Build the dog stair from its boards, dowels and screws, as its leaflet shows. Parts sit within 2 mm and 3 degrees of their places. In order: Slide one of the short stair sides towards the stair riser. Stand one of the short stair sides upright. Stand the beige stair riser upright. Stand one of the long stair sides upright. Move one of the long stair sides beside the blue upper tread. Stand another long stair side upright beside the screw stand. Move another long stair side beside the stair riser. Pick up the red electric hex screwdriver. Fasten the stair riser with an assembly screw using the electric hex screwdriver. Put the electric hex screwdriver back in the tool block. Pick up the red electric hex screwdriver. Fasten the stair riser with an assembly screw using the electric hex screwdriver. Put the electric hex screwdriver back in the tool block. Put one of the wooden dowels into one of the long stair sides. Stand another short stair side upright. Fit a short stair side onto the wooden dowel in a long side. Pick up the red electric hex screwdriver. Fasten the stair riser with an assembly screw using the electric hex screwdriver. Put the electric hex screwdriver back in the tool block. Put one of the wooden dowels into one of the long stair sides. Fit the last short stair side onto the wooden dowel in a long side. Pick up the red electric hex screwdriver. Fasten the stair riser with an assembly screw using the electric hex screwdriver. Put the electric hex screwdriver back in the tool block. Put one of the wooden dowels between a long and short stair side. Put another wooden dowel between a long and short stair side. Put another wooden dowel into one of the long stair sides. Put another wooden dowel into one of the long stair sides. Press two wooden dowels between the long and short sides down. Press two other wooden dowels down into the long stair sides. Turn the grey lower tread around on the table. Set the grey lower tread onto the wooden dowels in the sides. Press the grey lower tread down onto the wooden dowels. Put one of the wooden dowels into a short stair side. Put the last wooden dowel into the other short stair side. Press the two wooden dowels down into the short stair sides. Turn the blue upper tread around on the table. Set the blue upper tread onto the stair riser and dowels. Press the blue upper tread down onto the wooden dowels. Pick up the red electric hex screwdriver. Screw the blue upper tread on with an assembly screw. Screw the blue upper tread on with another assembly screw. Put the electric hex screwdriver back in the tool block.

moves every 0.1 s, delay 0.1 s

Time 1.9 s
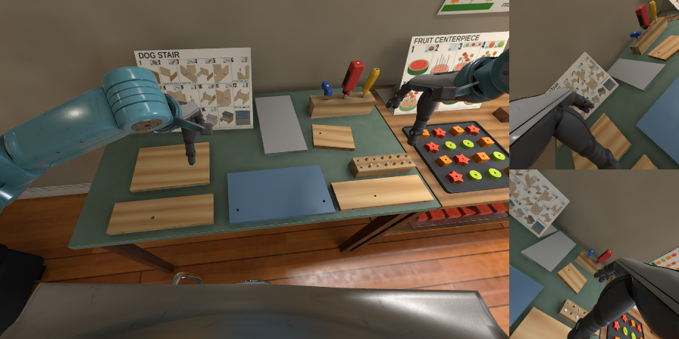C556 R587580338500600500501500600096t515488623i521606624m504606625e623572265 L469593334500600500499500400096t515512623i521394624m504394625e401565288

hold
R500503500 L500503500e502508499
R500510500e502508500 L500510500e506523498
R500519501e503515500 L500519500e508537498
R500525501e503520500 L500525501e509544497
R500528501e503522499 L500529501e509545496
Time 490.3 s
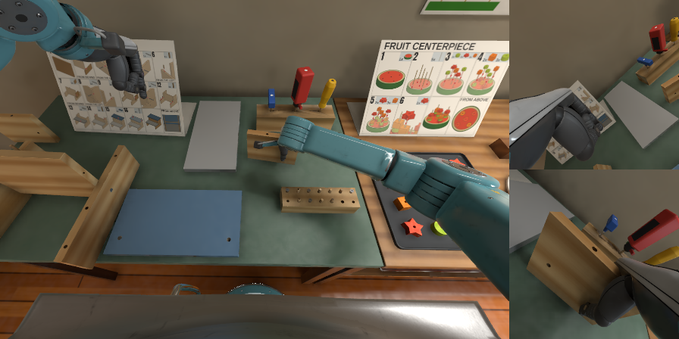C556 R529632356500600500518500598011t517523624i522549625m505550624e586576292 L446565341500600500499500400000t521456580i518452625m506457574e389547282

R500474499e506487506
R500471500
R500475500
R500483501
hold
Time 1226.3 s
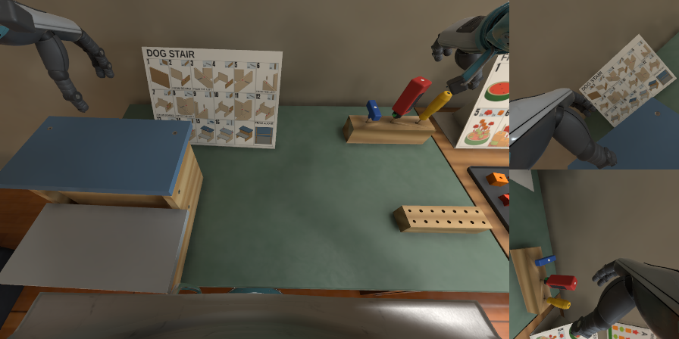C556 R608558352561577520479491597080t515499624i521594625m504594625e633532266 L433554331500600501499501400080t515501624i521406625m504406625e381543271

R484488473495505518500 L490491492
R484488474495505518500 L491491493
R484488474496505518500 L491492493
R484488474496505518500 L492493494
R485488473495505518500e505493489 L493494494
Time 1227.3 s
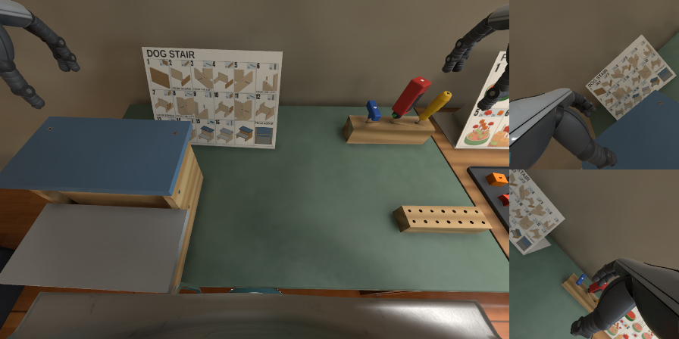C556 R590547325505600501500499600080t515499624i521594625m504594625e637528255 L424547325500600500499500400080t515501624i521406625m504406625e376539263

hold
hold
L500500500
hold
hold
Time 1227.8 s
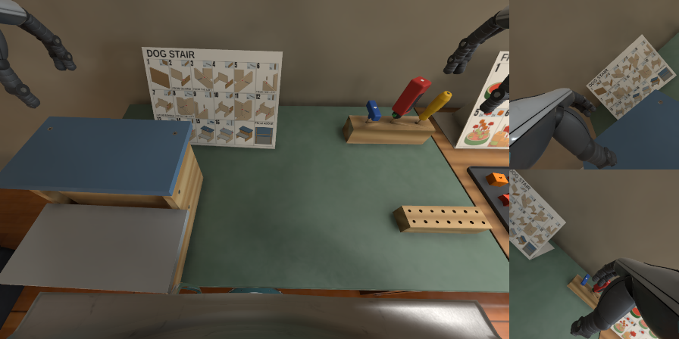C556 R589546323500600500501500600080t515499624i521594625m504594625e638528253 L424546324500600500499500400080t515501624i521406625m504406625e376539262

hold
hold
hold
hold
hold
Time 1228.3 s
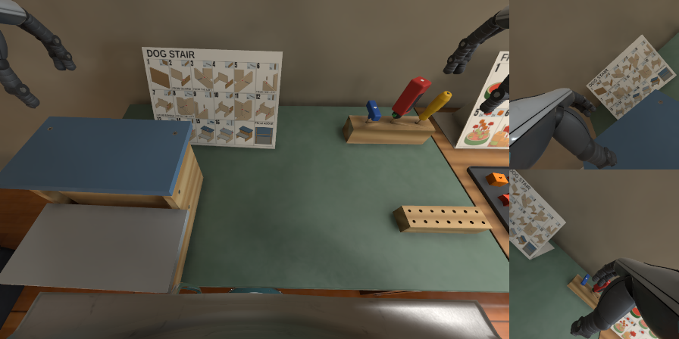C556 R589546323500600500501500600080t515499624i521594625m504594625e638528253 L424546324500600500499500400080t515501624i521406625m504406625e376539262

done
